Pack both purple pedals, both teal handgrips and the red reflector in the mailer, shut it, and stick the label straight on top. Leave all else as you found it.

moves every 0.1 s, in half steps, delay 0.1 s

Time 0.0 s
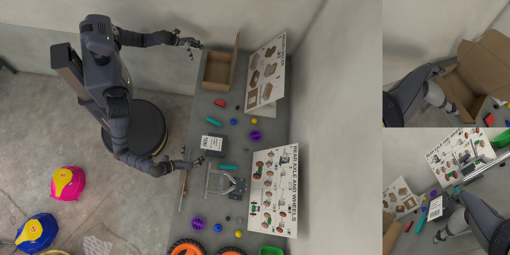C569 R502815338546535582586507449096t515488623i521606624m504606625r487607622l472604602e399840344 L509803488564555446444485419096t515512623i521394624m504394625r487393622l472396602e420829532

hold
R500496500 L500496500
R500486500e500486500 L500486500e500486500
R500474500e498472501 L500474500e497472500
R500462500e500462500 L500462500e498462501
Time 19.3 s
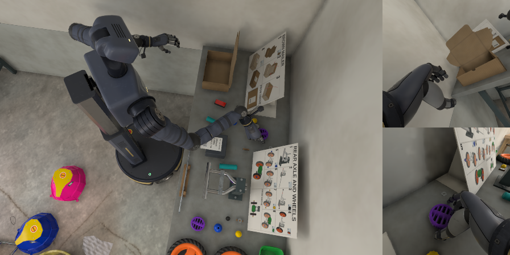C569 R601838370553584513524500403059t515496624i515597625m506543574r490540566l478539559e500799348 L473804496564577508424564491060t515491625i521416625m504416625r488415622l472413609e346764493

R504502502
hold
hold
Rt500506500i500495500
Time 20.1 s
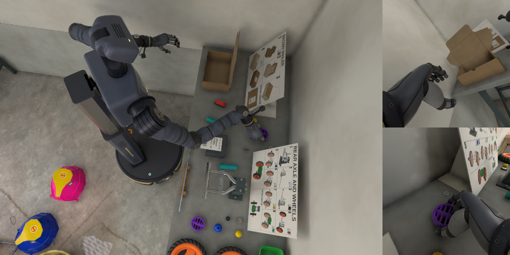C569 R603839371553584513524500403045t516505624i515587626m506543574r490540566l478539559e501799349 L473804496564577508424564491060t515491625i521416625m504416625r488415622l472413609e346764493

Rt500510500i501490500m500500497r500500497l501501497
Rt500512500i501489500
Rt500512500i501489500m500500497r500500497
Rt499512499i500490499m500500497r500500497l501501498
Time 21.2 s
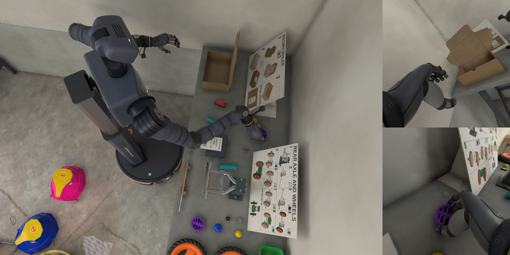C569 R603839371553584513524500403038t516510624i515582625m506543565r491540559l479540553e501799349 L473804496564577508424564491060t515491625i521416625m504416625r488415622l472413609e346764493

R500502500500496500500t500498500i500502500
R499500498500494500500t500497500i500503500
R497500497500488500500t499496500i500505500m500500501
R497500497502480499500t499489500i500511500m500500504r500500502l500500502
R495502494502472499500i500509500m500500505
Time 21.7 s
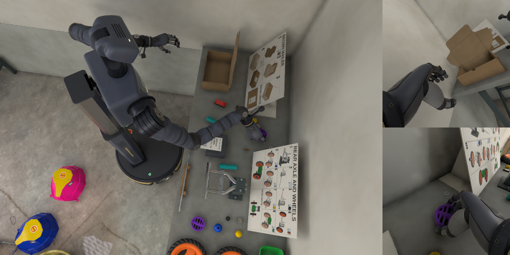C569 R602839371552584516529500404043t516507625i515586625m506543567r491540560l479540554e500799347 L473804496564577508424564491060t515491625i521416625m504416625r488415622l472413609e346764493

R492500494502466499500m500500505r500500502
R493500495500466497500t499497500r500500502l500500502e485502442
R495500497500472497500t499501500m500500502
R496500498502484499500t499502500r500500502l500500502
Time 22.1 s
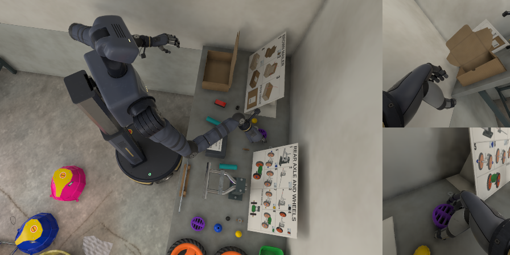C569 R601839370548583528550500413057t516497625i515595626m506543573r491540563l478540556e496801336 L473804496564577508424564491060t515491625i521416625m504416625r488415622l472413609e346764493

Ri500499500r500500502
Rt499502500r500500502l501499502
hold
hold
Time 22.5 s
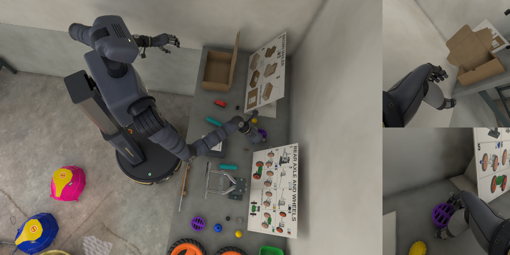C569 R600839370546583532556500417055t515499625i515594626m506543574r491540565l479540559e495801332 L473804496564577508424564491060t515491625i521416625m504416625r488415622l472413609e346764493

hold
R502500499
hold
R502502499
Rt499501499
hold
Rt499502500
Rt499509500i499491500
Rt500514501i500489500
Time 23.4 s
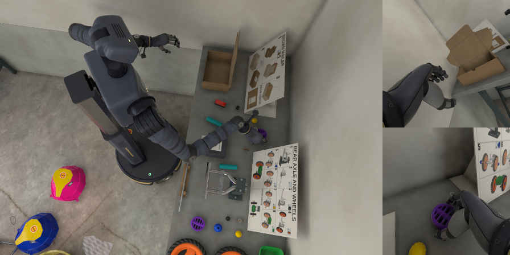C569 R600839370547583532556500417054t515499624i515594626m506543574r491540566l479539559e495801332 L473804496564577508424564491060t515491625i521416625m504416625r488415622l472413609e346764493

Ri500489500
Rt500504500i500498500
Rt499507500i500494500m500500498r499501498l500500498
Rt500512499i501489499m500500497r500500497
Rt500513499i501488499m500500497l501500497
Rt500514499i501487499m500500497r500500497
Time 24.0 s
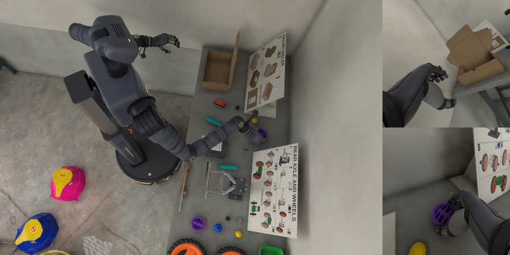C569 R600839370547583532556500417040t516509624i515585625m506543572r490540564l479539558e495801332 L473804496564577508424564491060t515491625i521416625m504416625r488415622l472413609e346764493

Rt499515499m500500497r500500497l501500498
Ri500487500m500500497l500500498
Rm500500497r500500497l500500498
hold
Rt500515499i501487499m500500497r500501497l500501498
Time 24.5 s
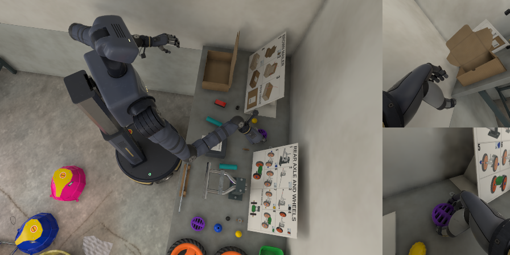C569 R600839370547583532556500417040t516509624i515584626m506543568r491540560l479539555e495801332 L473804496564577508424564491060t515491625i521416625m504416625r488415622l472413609e346764493

R499498498
R497490497
R497476497m500501498r499501499l500501498
R493462495
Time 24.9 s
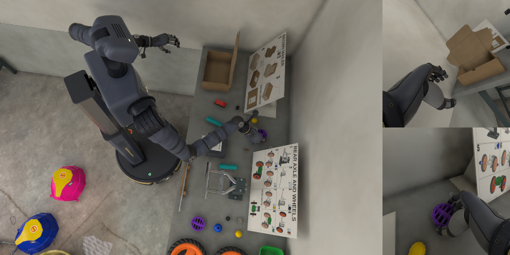C569 R600839370546583531556500417040t515509624i515584626m506543565r491541558l479540553e495801332 L473804496564577508424564491060t515491625i521416625m504416625r488415622l472413609e346764493

R492458494
R493460495m500501499r500501499l500501499
R496472498
R499488498
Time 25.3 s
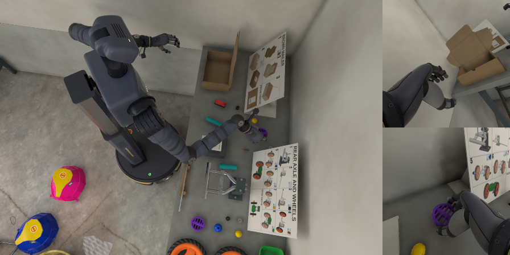C569 R599830368547583531556500417040t515510624i515584625m506545563r490541557l478541551e495800330 L473804496564577508424564491060t515491625i521416625m504416625r488415622l472413609e346764493

hold
hold
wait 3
R498498501
hold
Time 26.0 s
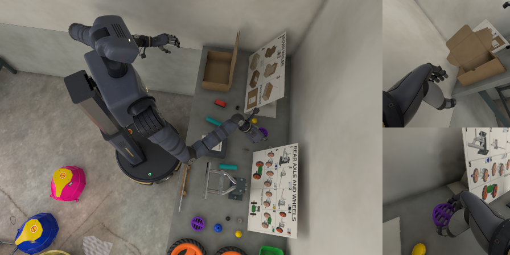C569 R598828368547583531556500417040t515510624i515584625m506545563r490542556l478542551e495800330 L473804496564577508424564491060t515491625i521416625m504416625r488415622l472413609e346764493

hold
R498498501
R491488505500498500500
R479478513500496500500
R456472532500490500500e487504490
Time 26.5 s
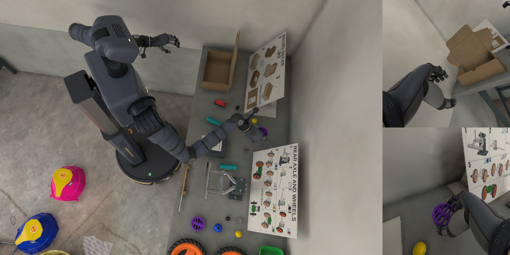C569 R597827369546583532557500418040t515510624i515584625m506545563r490542556l478542551e494800329 L473804496564577508424564491060t515491625i521416625m504416625r488415622l472413609e346764493

R433474554498484501500e477508491
R424480565498482501500e472514498
R421484570500480500500e469516503
R419488571500480500500e468514506
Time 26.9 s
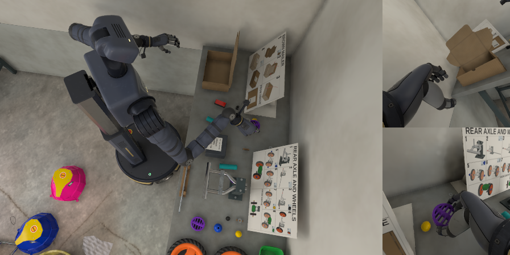C569 R587822377543583535563500423040t515510624i515584625m506545563r490542556l478542551e490802328 L473804496564577508424564491060t515491625i521416625m504416625r488415622l472413609e346764493

R419490569501480502500e470512507
R418488567501480502500e472514511
R416488568500480500500e475514514
R419488569500482500500e476512518
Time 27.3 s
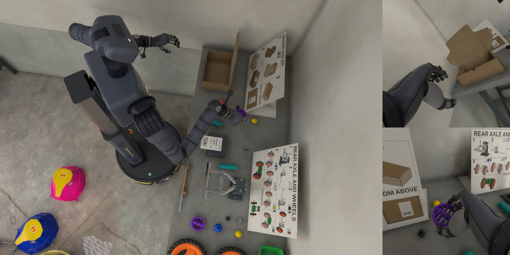C569 R566819395537583542575500434040t515510624i515584625m506545563r490542556l478542551e483805330 L473804496564577508424564491060t515491625i521416625m504416625r488415622l472413609e346764493

R421488570501480502500e478510524
R426486573500478500500e484508527
R430486578500478500500t502515499r500501500e490508535
R438486584501478502500e495506544
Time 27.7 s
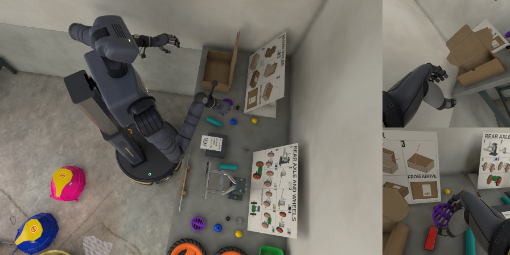C569 R550816409531583546583500445040t515510624i515584625m506545563r490542556l478542551e478808335 L473804496564577508424564491060t515491625i521416625m504416625r488415622l472413609e346764493

R449488591500476500500e518498543
R462490598500474500500e545488541
R475492603501472502500e563480543
R489498604501470502500e557480551
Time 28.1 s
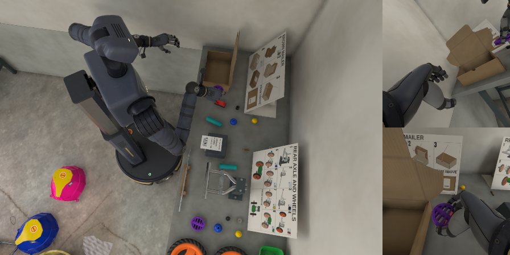C569 R536813431521583552593500462040t516510625i515584625m506545563r490543556l478542551e482807345 L473804496564577508424564491060t515491625i521416625m504416625r488415622l472413609e346764493

R500502605500470500500e539482559
R507508607500470500500e531480561
R517514606501470502500e529476559
R524524603501470502500e528472558
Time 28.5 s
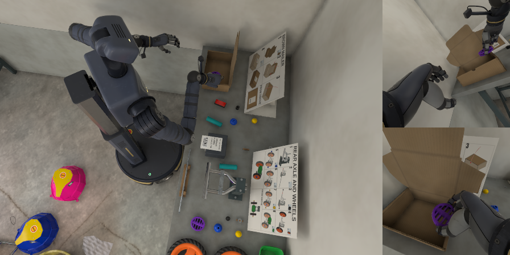C569 R535813452511583554598500481040t516510625i515584625m506545563r490543556l478542551e492803358 L473804496564577508424564491060t515491625i521416625m504416625r488415622l472413609e346764493

R529532599501470502500e528470558
R531544595503472500500e524468556
R530554585502474499500e520468557
R524560566502480499500e517470548
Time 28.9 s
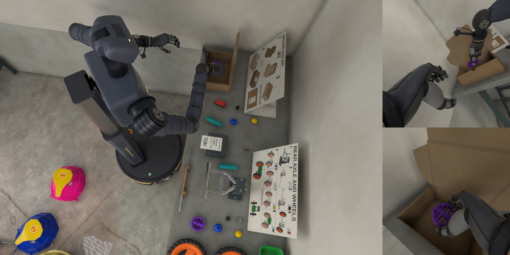C569 R540821477496583555600500506040t516510625i515584625m506545563r490543556l478542551e498796371 L473804496564577508424564491060t515491625i521416625m504416625r488415622l472413609e346764493

R519562547503486500500e521470534
R514554525501492502500e521474522
R509542511e516482513
R504528502e511490504
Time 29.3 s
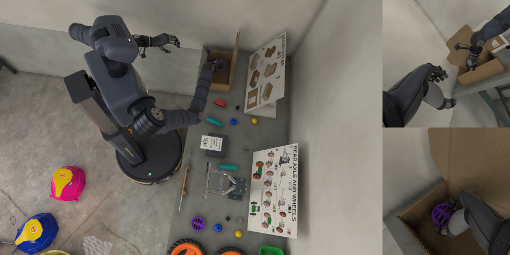C569 R544834489490583555598500518040t516510625i515584625m506545563r490543556l478542551e503789380 L473804496564577508424564491060t515491625i521416625m504416625r488415622l472413609e346764493

R502514499502500499500t500515499e507494499
R502506499
hold
hold
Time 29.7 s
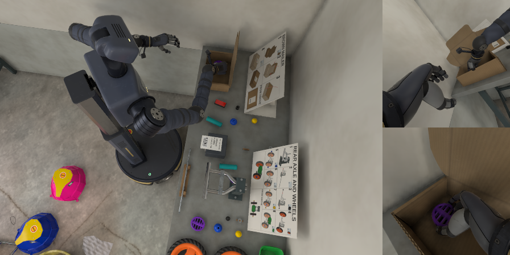C569 R544838489490583555598500518040t516510625i515584625m506545563r490543556l478542551e504788380 L473804496564577508424564491060t515491625i521416625m504416625r488415622l472413609e346764493

Rt500511499i501490499
Rt500504500i500497500e509494498
R500498500t500499500i500501500
R500498500501500502500t500498500i500502500e512492498
Rt500496500i500503500
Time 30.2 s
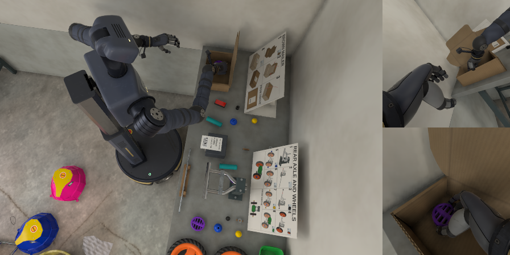C569 R544838489490583555598500518042t516509625i515586625m506545563r490543556l478542551e505787380 L473804496564577508424564491060t515491625i521416625m504416625r488415622l472413609e346764493

R502496499t500496500i500504500
R502482499t500488500i500511500m500499505r500499502l500498504
R499464496t500487500i500510500m500499506r500498506l500499503
R492446478503508503500i500509500m500500506r500499504l501498506
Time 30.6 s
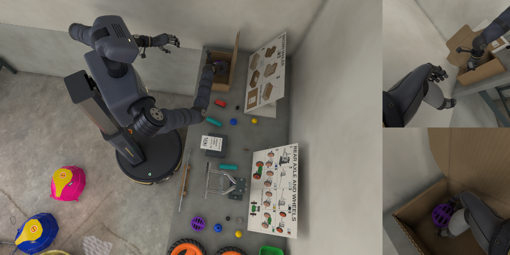C569 R544836489489582556598500518051t516503625i515592626m506545564r490543557l478541551e507786379 L473804496564577508424564491060t515491625i521416625m504416625r488415622l472413609e346764493

R485436455507518505500t499495500m500500506l500499503
R480438430511528509500i500502500m500499505r500500502l500500503e503526432
R477444412515534511500m500499504l500500502e495532423
R477450404516536513500e484534422
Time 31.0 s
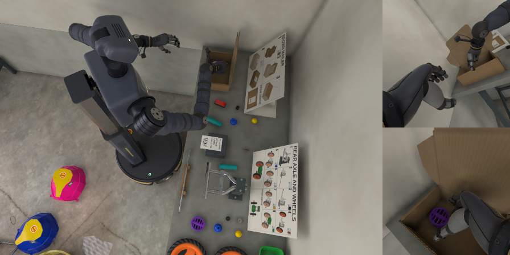C569 R542823480494579561600503506066t515492624i515601625m506544572r490541561l478540556e508789369 L473804496564577508424564491060t515491625i521416625m504416625r488415622l472413609e346764493

R477454402514536514500r500500502e473534431
R481458401513538515500l501500501e462536437
R484462398513538515500r500500502
R488464397512536514500r500500502l500500501
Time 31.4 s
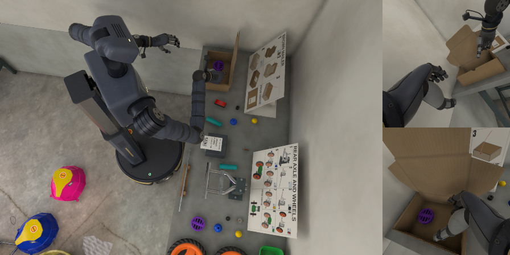C569 R537812459504572570597514479065t515492624i515601625m506543574r490541564l478540558e503797353 L473804496564577508424564491060t515491625i521416625m504416625r488415622l472413609e346764493

R493466396509534513500l500499501
R497468395509532513500r500499501e480508443
R504472394506532513500e486502441
R513476395505530512500e488498442
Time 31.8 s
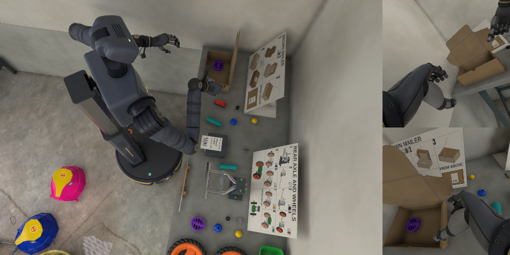C569 R536804436516567573586526457065t515492624i515601625m506543574r490541566l479539560e497801340 L473804496564577508424564491060t515491625i521416625m504416625r488415622l472413609e346764493

R520478397502526512500e489494441
R527482396501524510500e494490440
R533486396499522508500e504478431
R537488398496520508500e507470425
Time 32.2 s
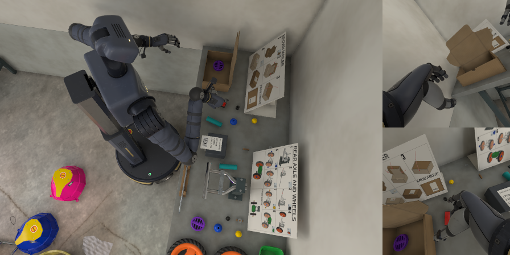C569 R540799413525567570573534441065t515492624i515601625m506543574r490540566l479539560e494800327 L473804496564577508424564491060t515491625i521416625m504416625r488415622l472413609e346764493

R539490398495518507500e502468428
R541492400494516505500e494468429
R539492401493514504500e491466431
R539492401493514504500e487462432
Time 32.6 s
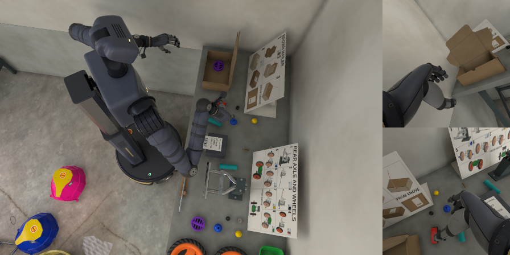C569 R549797390531570564563536431065t515492624i515601625m506543574r490540566l479539560e495793310 L473804496564577508424564491060t515491625i521416625m504416625r488415622l472413609e346764493

R541492400491512502500e483460433
R538492399491512502500e480458433
R534494398493514501500
R531492398493514501500
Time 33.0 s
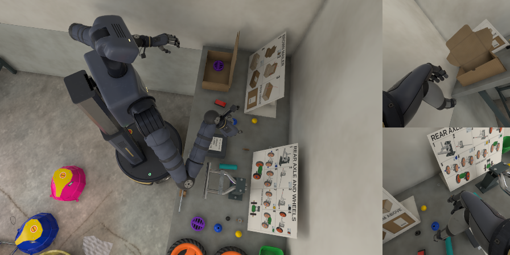C569 R557795367535574557555533423065t515492624i515601625m506543574r490540566l479539560e491784295 L473804496564577508424564491060t515491625i521416625m504416625r488415622l472413609e346764493

R527492396491512502500
R521492395491512502500
R518490395493514501500e457478465
R514490393492516499500e458484473
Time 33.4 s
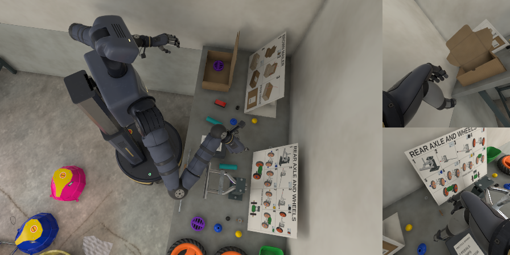C569 R563794344539578550547529417065t515492624i515601625m506543574r490540566l479539560e483777285 L473804496564577508424564491060t515491625i521416625m504416625r488415622l472413609e346764493

R510490394492514499500e458494481
R506492393493514501500e457500487
R502492394494516500500e459510498
R496494393494516500500e459514504
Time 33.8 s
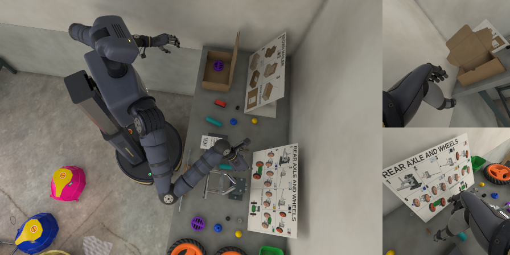C569 R566791320543580541538525411065t515492624i515601625m506543574r490540566l479539560e473775280 L473804496564577508424564491060t515491625i521416625m504416625r488415622l472413609e346764493

R493496393493516501500e460508500
R486498394492516499500e461504497
R480500396492516499500e459504498
R471506398492516499500e454504502
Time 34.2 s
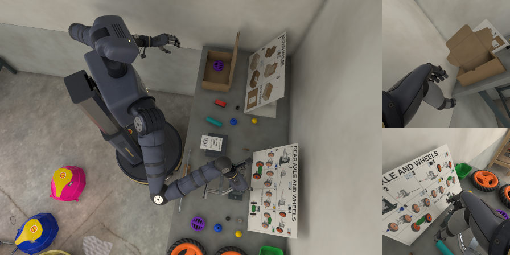C569 R565790299547582534529522407065t515492624i515601625m506543574r490540566l479539560e464777280 L473804496564577508424564491060t515491625i521416625m504416625r488415622l472413609e346764493

R464510399493516498500e450504503
R454516405493516498500e443508507
R445522413492514499500e438510513
R434530422492514499500e427512520
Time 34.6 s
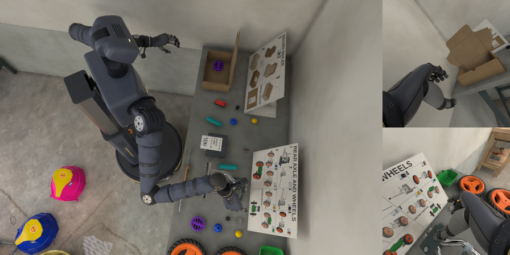C569 R558792276551583523518517403065t515492624i515601625m506543574r490540566l479539560e452779281 L473804496564577508424564491060t515491625i521416625m504416625r488415622l472413609e346764493

R426538432492512496500e421514528
R419544445492510496500e415514536
R414548455492510496500e416512543
R412552465492510496500e415512551
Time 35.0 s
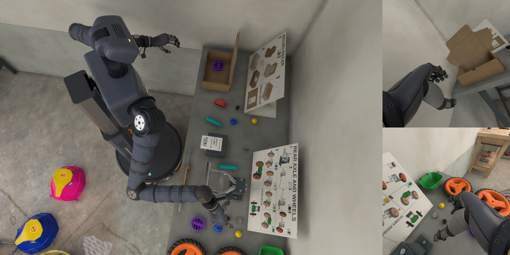C569 R541801258554583513508510401065t515492624i515601625m506543574r490540566l479539560e435781287 L473804496564577508424564491060t515491625i521416625m504416625r488415622l472413609e346764493

R413556472493508498500e417510557
R412560477493506498500e424508562
R412564483495506497500e428504567
R417564489495504497500e436504567
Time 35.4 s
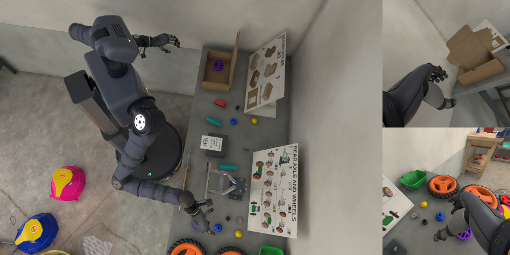C569 R521813251556582505502504400065t515492624i515601625m506543574r490540566l479539560e417783299 L473804496564577508424564491060t515491625i521416625m504416625r488415622l472413609e346764493

R427560494495504497500e450504561
R451550497
R475536498499502498500
R492520499499500498500
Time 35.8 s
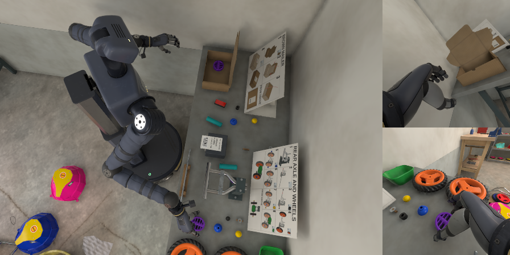C569 R506825249558581500499501400065t515492624i515601625m506543574r490540566l479539560e406784311 L473804496564577508424564491060t515491625i521416625m504416625r488415622l472413609e346764493

R498508501
hold
hold
R503516500t500505500i500497500
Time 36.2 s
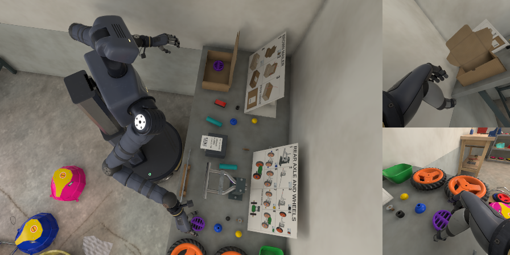C569 R505828249559581500500500400065t515492624i515601625m506543574r490540566l479539560e406785313 L473804496564577508424564491060t515491625i521416625m504416625r488415622l472413609e346764493

R504534499500502503500t500506500i500496500
R504540499i500496500
R506536500t500505501i500495501
R504530502501502502500t500512501i500487501m500500498r500500498l500501498
